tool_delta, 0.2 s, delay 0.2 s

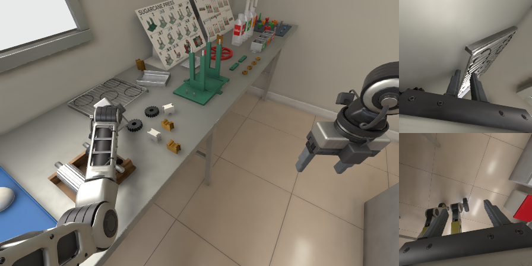R 278 355 226, 0 100 0, 100 0 -5, 79. L -332 463 541, -33 56 76, -56 -77 32, 22. Base. Head 3 47. Camera 490, 0 73 68, 100 0 0

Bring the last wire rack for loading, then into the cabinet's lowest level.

R500500500 L506505511500500500478 B500500500 E499500
